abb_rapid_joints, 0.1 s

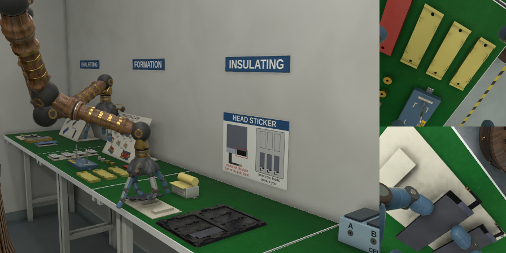R joints -79 44 113 88 -40 -70 -137, 550 -92 42, 5 2 -100, -34 94 0, 40, tips 0 -31 163, 124 0 174, 0 29 164, -116 0 177. L joints -38 10 75 112 -10 -115 49, 479 470 222, 0 0 -100, 0 -100 0, 195, tips 0 110 179, 110 0 179, 0 -110 179, -110 0 179. Torso joints 633. Camera 168 -1693 591, 34 93 -15, 94 -34 0
T_ROB_R: MoveAbsJ [-79.3,44.0,112.8,87.8,-39.7,-70.3,-136.6], vmax, fine, tool0;
T_ROB_R: g_MoveTo 40.5;
T_ROB_R: Set_thumb [0.0,-30.9,163.5];
T_ROB_R: Set_index [123.5,0.1,174.4];
T_ROB_R: Set_middle [0.5,29.2,164.2];
T_ROB_R: Set_ring [-116.3,0.3,176.9];
T_ROB_L: MoveAbsJ [-38.2,9.7,74.6,112.3,-10.3,-114.5,49.4], vmax, fine, tool0;
T_ROB_L: g_MoveTo 195.4;
T_ROB_L: Set_thumb [0.0,109.8,178.8];
T_ROB_L: Set_index [109.8,0.0,178.8];
T_ROB_L: Set_middle [0.0,-109.8,178.8];
T_ROB_L: Set_ring [-109.8,0.0,178.8];
Set_torso [632.9];

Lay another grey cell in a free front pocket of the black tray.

T_ROB_R: MoveAbsJ [-77.7,43.4,111.8,90.1,-38.2,-72.9,-138.7], vmax, fine, tool0;
T_ROB_R: g_MoveTo 25.5;
T_ROB_R: Set_thumb [0.0,-21.0,157.1];
T_ROB_R: Set_index [129.5,0.1,170.0];
T_ROB_R: Set_middle [-0.6,13.2,154.2];
T_ROB_R: Set_ring [-116.2,0.3,177.0];
T_ROB_L: MoveAbsJ [-38.2,9.7,74.6,112.3,-10.4,-114.5,49.4], vmax, fine, tool0;
